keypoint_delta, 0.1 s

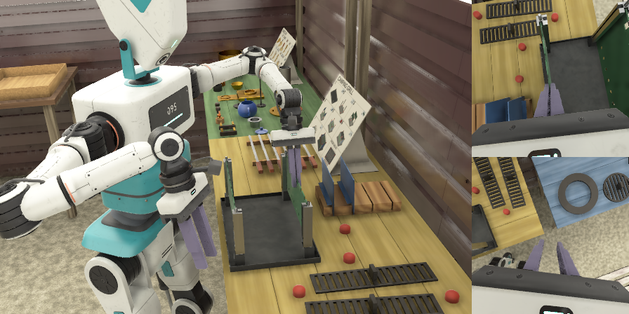R -101 648 897, 22 97 -9, -39 0 -92, 34. L 141 765 1417, 3 94 -34, -100 0 -9, 3. Base. Camera 920, -2 43 90, 100 6 0

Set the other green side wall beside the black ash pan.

R500500500 L499500500486500499516500502 B500500500
